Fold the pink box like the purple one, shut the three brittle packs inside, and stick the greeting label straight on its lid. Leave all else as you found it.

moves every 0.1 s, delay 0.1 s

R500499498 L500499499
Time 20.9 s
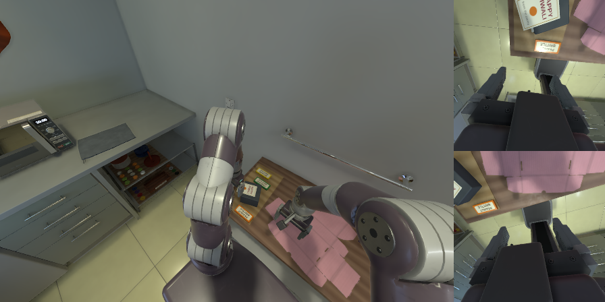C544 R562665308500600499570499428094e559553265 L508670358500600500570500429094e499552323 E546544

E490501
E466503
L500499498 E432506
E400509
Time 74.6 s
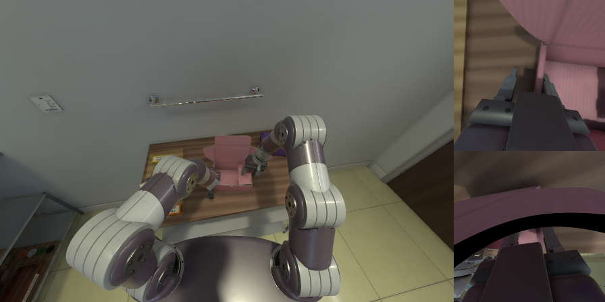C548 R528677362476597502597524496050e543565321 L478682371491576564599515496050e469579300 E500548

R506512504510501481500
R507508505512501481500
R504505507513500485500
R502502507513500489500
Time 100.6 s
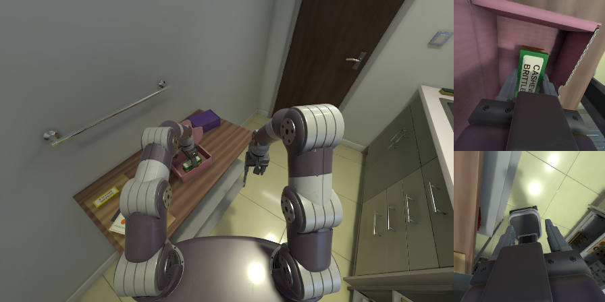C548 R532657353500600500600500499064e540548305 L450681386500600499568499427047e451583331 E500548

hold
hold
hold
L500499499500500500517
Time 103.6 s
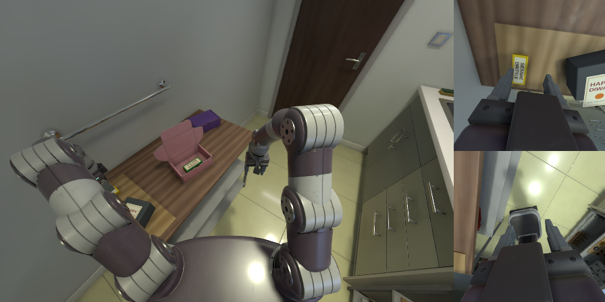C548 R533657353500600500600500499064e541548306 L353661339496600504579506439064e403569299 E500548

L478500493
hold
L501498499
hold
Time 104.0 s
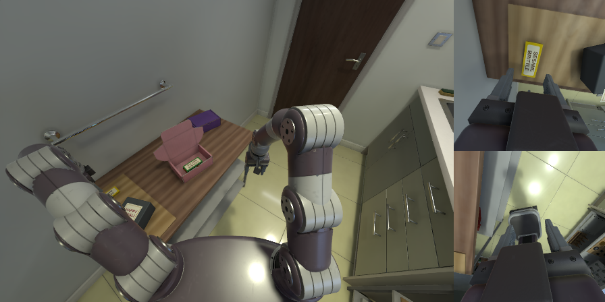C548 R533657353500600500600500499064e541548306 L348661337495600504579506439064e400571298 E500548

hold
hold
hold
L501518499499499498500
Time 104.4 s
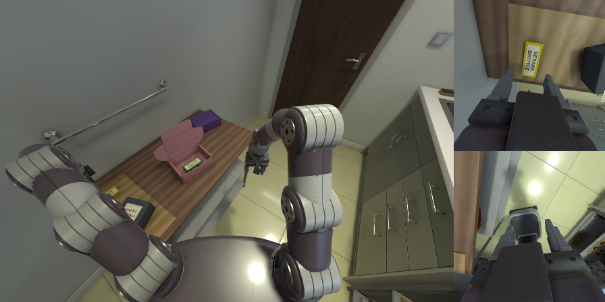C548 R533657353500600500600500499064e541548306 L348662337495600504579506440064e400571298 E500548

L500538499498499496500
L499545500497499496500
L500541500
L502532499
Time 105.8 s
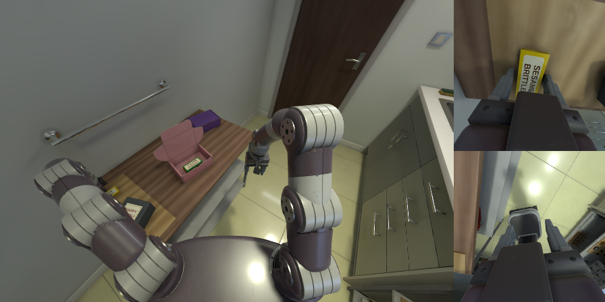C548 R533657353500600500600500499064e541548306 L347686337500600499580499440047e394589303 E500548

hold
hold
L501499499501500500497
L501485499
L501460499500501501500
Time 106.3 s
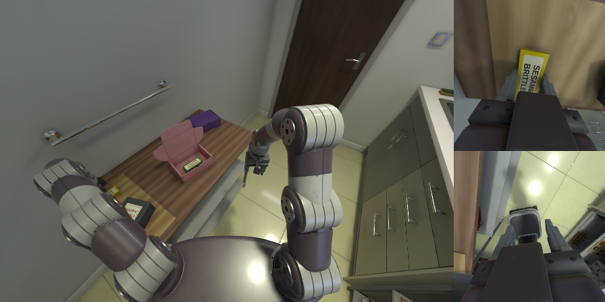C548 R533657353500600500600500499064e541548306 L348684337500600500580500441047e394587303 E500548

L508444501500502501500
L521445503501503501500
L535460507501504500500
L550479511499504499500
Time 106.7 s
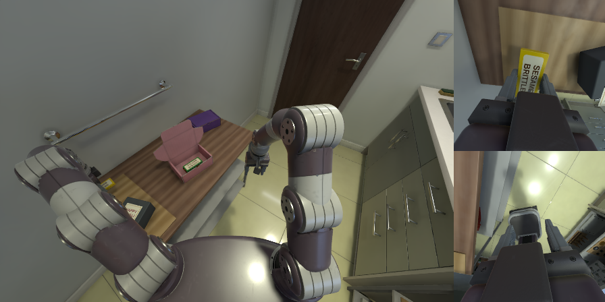C548 R533657353500600500600500499064e540548306 L358662340499600501577502437047e403570300 E500548

L559493513498503498500
L562498513499503499500
L562498513500504499500
L562498513500504499500
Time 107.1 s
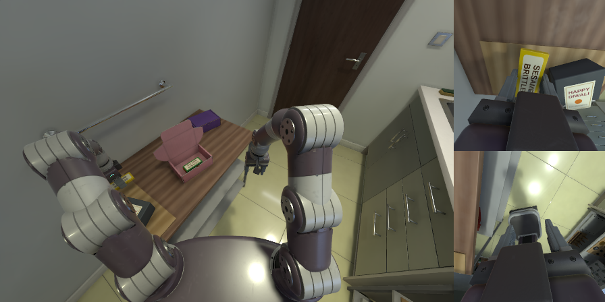C548 R533657353500600500600500499064e540548306 L384661346499600500574501433047e417561303 E500548

L561499514500504499500
L560499518500504499500
L559499522500504499500
L557499525500503499500
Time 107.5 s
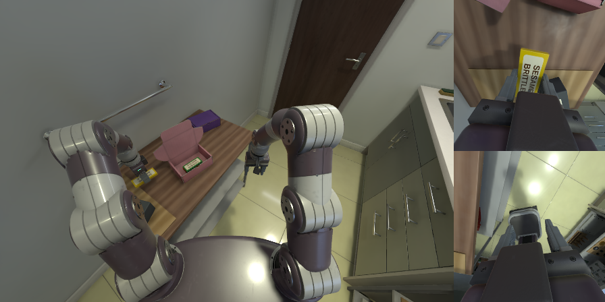C548 R532657353500600500600500499064e540548306 L407661353499600500570501429047e430558306 E500548

L554499529500503499500
L552498534500503499500
L550499537
L548499540
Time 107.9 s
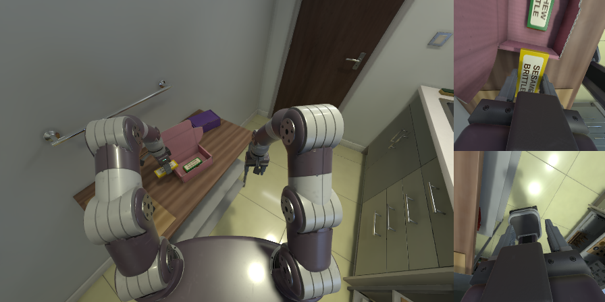C548 R532657353500600500600500499064e540548306 L429661368499600499568500427047e441561314 E500548

L546501541
L545505541
L537518533
L523538520
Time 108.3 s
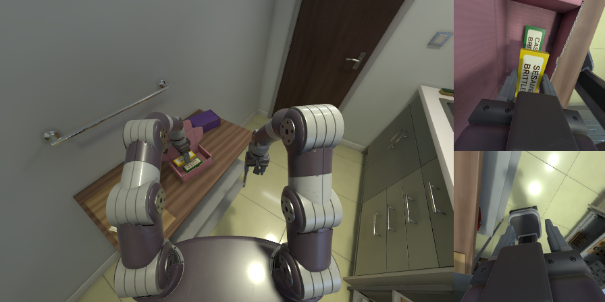C548 R532657353500600500600500499064e540548306 L447665384500600499568500427047e450572325 E500548

L510544509
L504533502
L501518499
L501507499
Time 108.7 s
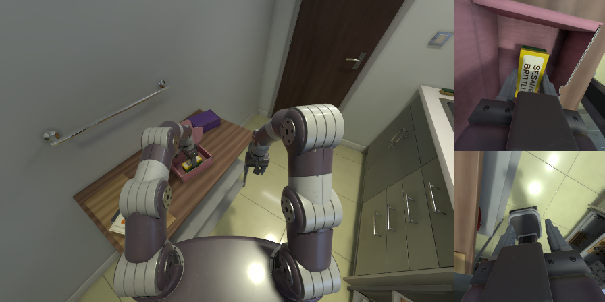C548 R532657353500600500600500499064e540548306 L450679386500600499568500427047e451582330 E500548

hold
hold
hold
L500499499500500500517
hold
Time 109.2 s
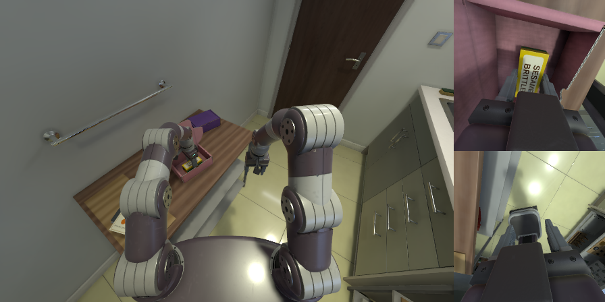C548 R532657353500600500600500499064e540548306 L450680387500600500568500427048e451582330 E500548

hold
hold
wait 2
L500485499
L501460498
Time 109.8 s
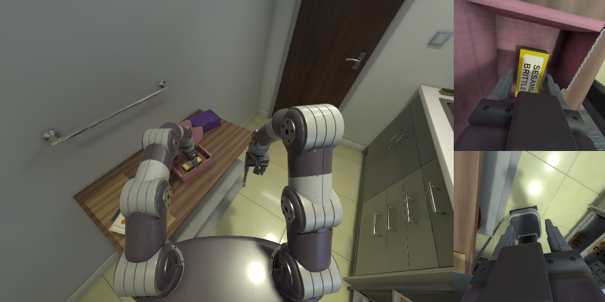C548 R532657353500600500600500499064e540548306 L450678387500600500568500427064e451581329 E500548

L506449488500498500500
L514457472500493500500
L520472462500485500500
L522484459499476500500
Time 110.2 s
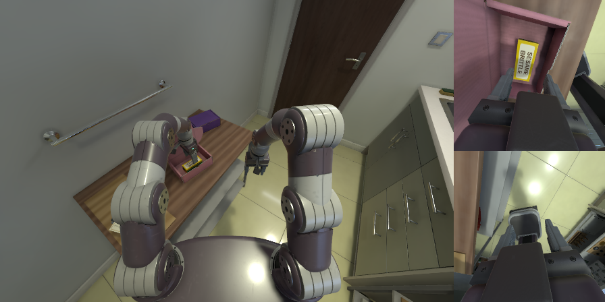C548 R532657353500600500600500499064e540548306 L455660377500600501576501435064e454564319 E500548

L522491458499470500500
L522494458499468500500
L522494457499468500500
Re500501501 L522494457499468499500e510480477
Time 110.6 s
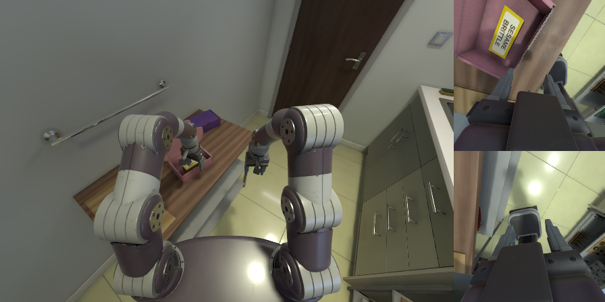C548 R532657353500600500600500499064e540548306 L463658362500600501596501470064e459554307 E500548

L517495466499475499500
L508498483498488500500
hold
hold
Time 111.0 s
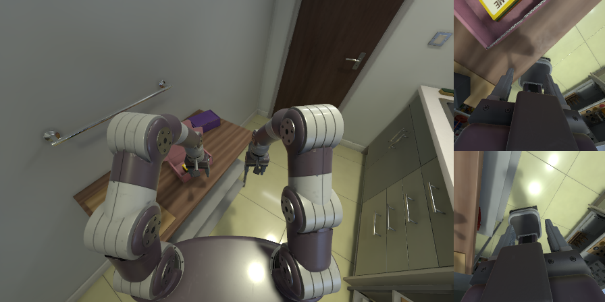C548 R532657353500600500600500499064e540548307 L469656351500600500600500499064e460550303 E500548

L500499499
B501499503
B504496510
B508491521
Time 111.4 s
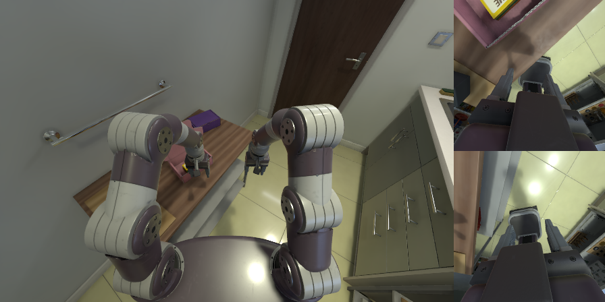C548 R532657353500600500600500499064e540548307 L469656351500600500600500499064e461550303 E500548

B512486532
B516483542
B520479551
B523476559
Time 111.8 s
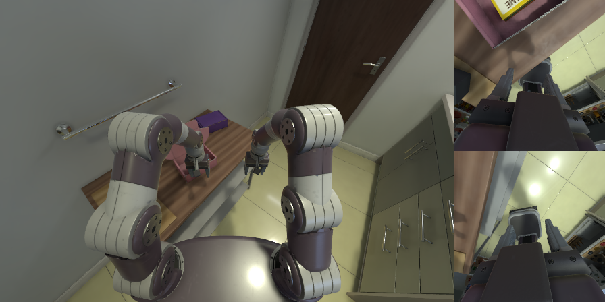C548 R532657353500600500600500499064e540548307 L469656351500600499600500499064e461550303 E500548

B526474566
B528472571
B529470575
B530470577
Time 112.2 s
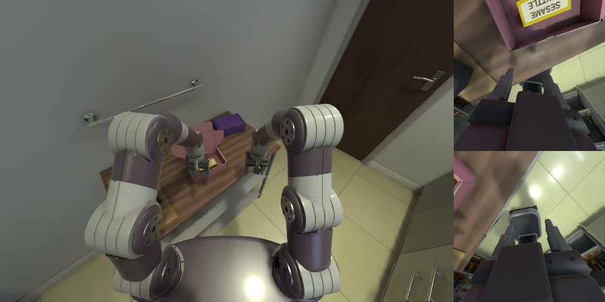C548 R532657353500600500600500499064e540548309 L469656351500600499600500499064e460550303 E500548

B531469578
B531470576
B529471574
B527472570
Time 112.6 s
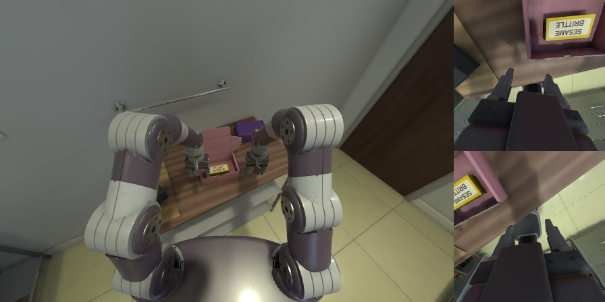C548 R532657353500600500600500499064e539548309 L469656351500600499600500499064e460550303 E500548

B525474564
B522477556
B519481548
B515485539
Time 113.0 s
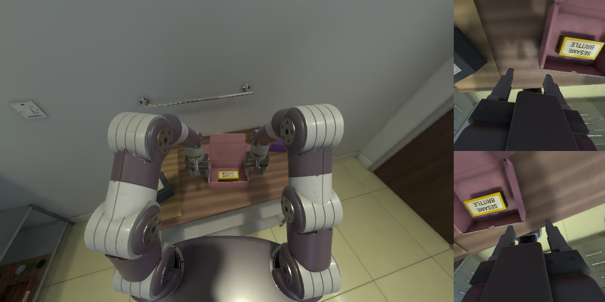C548 R532657353500600500600500499064e539548307 L469656351500600499600500499064e460550302 E500548

B511488529
B506492518
hold
hold
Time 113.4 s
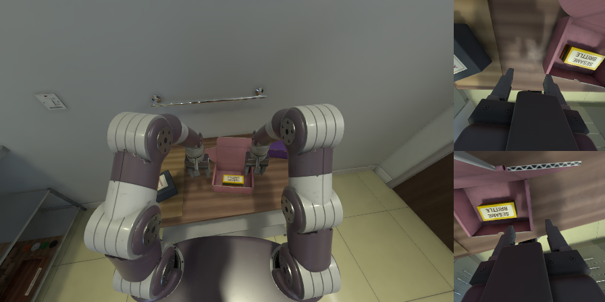C548 R532657352500600500600500499064e540548305 L469656351500600499600500499064e460550302 E500548

hold
hold
hold
hold
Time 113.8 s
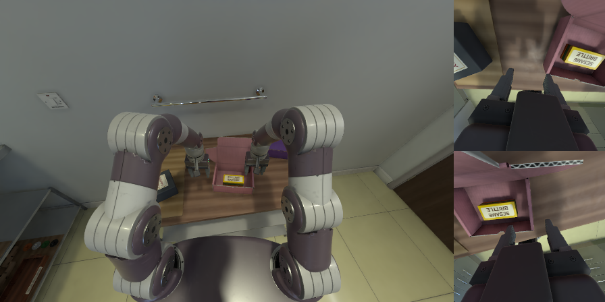C548 R532657353500600500600500499064e540548306 L469656351500600499600500499064e461550303 E500548

L500499499
hold
hold
hold
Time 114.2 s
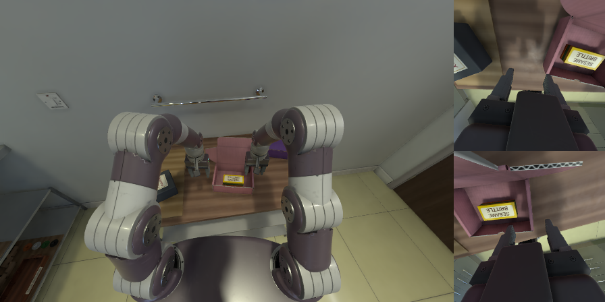C548 R532657353500600500600500499064e540548306 L469656351500600499600500499064e460550303 E500548

R519495506503496502486 L494495514503507497486
R538491513506491505500 L487491529506514494500
R545490515507490506500 L485490534507516494500
R545489516507490505500 L486490533507517494500
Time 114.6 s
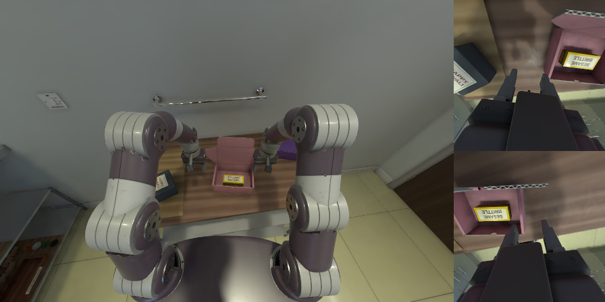C548 R545655358493600506599506510050e548547305 L464653361507600505598494482050e456551305 E500548

R542489517508489505500 L486489533507517494500
R537490519509488505500 L487490534508517494500
R524492528510485504500 L494492538511518494500
R510493538512482502500 L501494541512519494500
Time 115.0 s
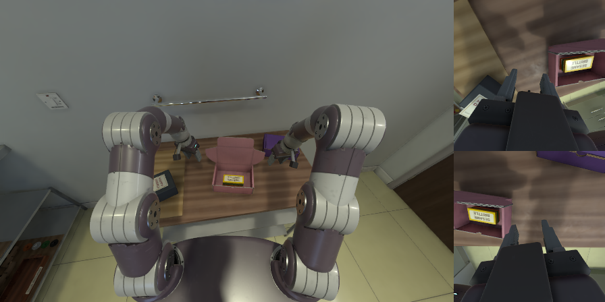C548 R560651368482597517595512530050e559549306 L460649377519597514589489455050e451555311 E500548

R501495542511484502500 L506496542510515496500
R498497538508489501500 L507498538508510497500
R498498523 L506499522505506498500
R498498507502498500500 L502498506
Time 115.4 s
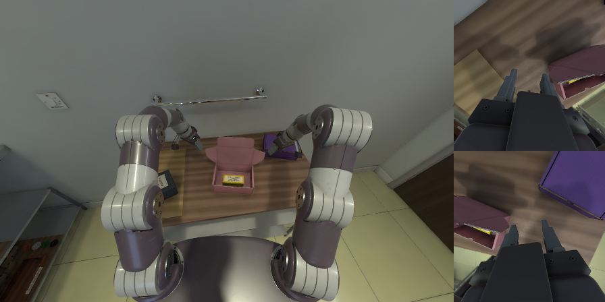C548 R561650382477594524588510547050e561555312 L462649392527594520579490439050e449562318 E500548

hold
hold
hold
hold
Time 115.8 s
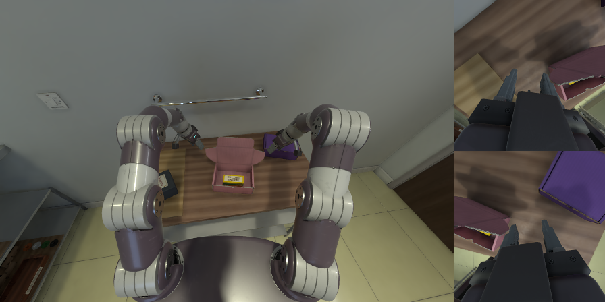C548 R560649383477594525588509547050e561555313 L462648392527594521579491439050e449562318 E500548

hold
hold
hold
hold
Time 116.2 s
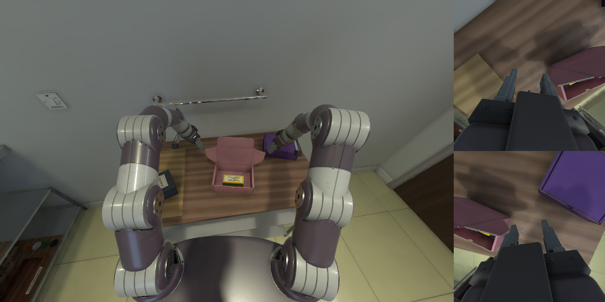C548 R560649383477594525588509547050e561555313 L462648392527594521579491440050e450562318 E500548

R500499498
hold
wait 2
R492498499501500500500 L507499497
R485498498 L514499494501500500500
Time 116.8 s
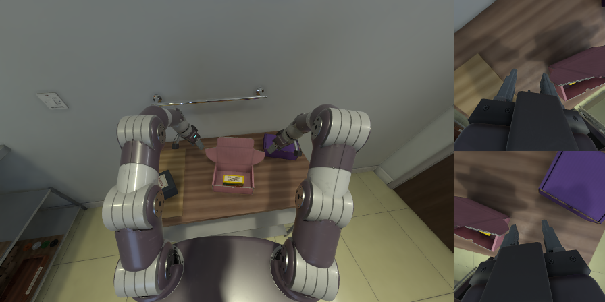C548 R558649383477594525588509547050e560554312 L464648391527594521579491440050e450562318 E500548

R488499491501500500500 L510498488
R494498484 L503498483501500500500
R497498480 L500498480
R498499481 L499499480
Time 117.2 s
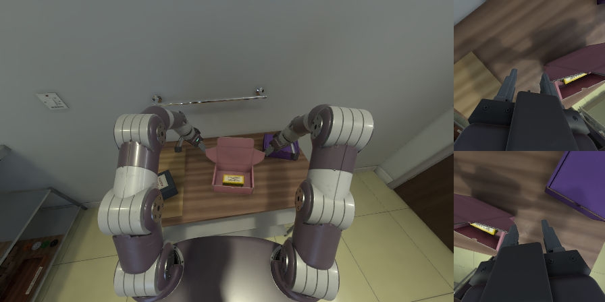C548 R556649377477594526588508547050e558551309 L466648386527594523579492440050e452558313 E500548

R496499484 L501499483
R494499488500498501500 L503499487500502499500
R489499490501492502500 L509499488500508498500
R483499491503485504500 L515499489501515496500
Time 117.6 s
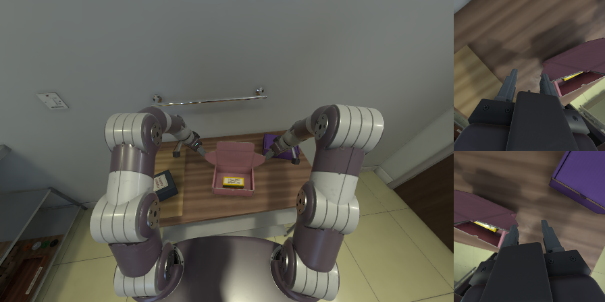C548 R554649372475593526585508552048e558548306 L467648380528593522576492435048e451555310 E500548

R477500497504480506500 L522500494503520493500
R477500504505478506500 L523500501505522492500
R480500508507477505500 L521500505506523493500
R483499508509477504500 L518498505508523494500
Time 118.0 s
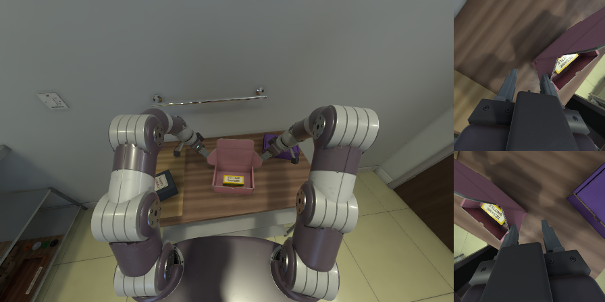C548 R545649373461589522563509577050e558551309 L476648380543589516550491414049e452558313 E500548

R484498506511477503500 L517498504510522495500
R485497505511478503500 L516497503511522496500
R485497505512478502500 L516497502511522497500
R483497504512479501500 L517497501511520497500
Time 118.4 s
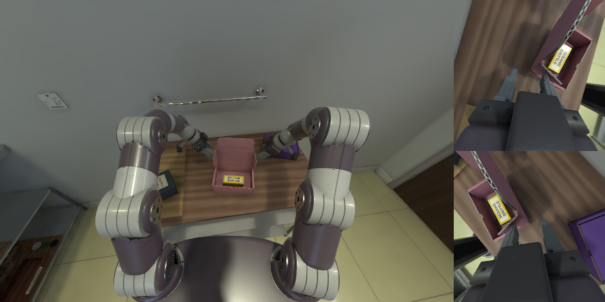C548 R539648376450584520533497594050e558554312 L483647381553584512517503402050e452562316 E500548

R481498498509485501500 L518498495509515497500
R480499494506492502500 L519499491506509497500
R487499495 L512499493
hold
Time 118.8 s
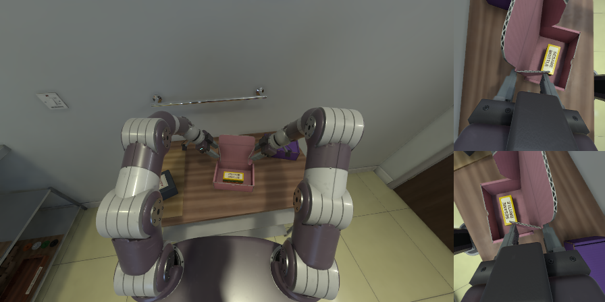C548 R531648375445581520518488598050e556554312 L490647379557581511502513401050e454562315 E500548

hold
hold
R499499496500500500460 L500500496500500500460
R498499492500500500460 L500499492500500500460
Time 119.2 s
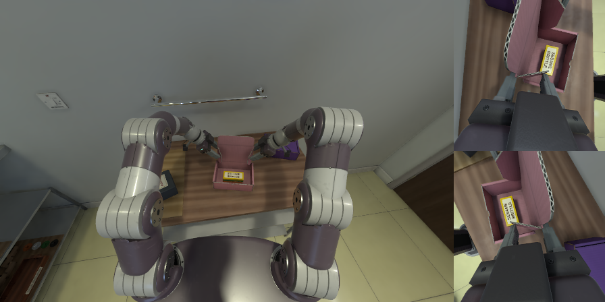C548 R531648374445581520518488598050e556553312 L489647379557581511502512401042e454561314 E500548

R498499491501500500460 L500499490500500500466
R499499490500500500490 L500499490
R499499491500500500495 L499499490500500500497
R499500492 L499500491
